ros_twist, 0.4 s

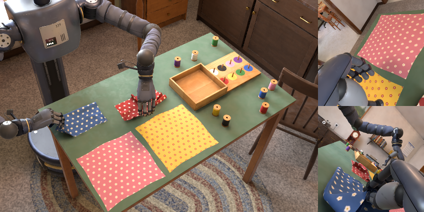R 447 -168 70, 7 66 -75, 5 75 66, 0, tips 14 41 125, 21 52 126, 4 52 126, -13 46 122, -28 49 110. L 637 139 136, 0 0 -100, -83 56 1, 50, tips 15 -14 124, 21 -79 126, 4 -79 126, -13 -80 121, -27 -81 110. Base. Camera 1465 -447 1310, -51 42 -75, 59 80 4

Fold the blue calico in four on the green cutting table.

right_twist: {linear: {x: 0.003, y: 0.066, z: 0.033}, angular: {x: -0.41, y: 0.03, z: 0.02}}
right_gripper: {position: 0.000}
right_thumb: {thumb_x: 0.000, thumb_y: 0.000, thumb_z: 0.000}
right_index: {index_x: 0.000, index_y: 0.000, index_z: 0.000}
right_middle: {middle_x: 0.000, middle_y: 0.000, middle_z: 0.000}
right_ring: {ring_x: 0.000, ring_y: 0.000, ring_z: 0.000}
right_little: {little_x: 0.000, little_y: 0.000, little_z: 0.000}
left_twist: {linear: {x: -0.028, y: 0.035, z: 0.002}, angular: {x: -0.01, y: -0.01, z: -0.21}}
left_gripper: {position: 0.049}
left_thumb: {thumb_x: 0.000, thumb_y: 0.000, thumb_z: 0.000}
left_index: {index_x: 0.000, index_y: 0.000, index_z: 0.000}
left_middle: {middle_x: 0.000, middle_y: 0.000, middle_z: 0.000}
left_ring: {ring_x: 0.000, ring_y: 0.000, ring_z: 0.000}
left_little: {little_x: 0.000, little_y: 0.000, little_z: 0.000}
cmd_vel: {linear: {x: 0.000, y: 0.000}, angular: {z: 0.000}}
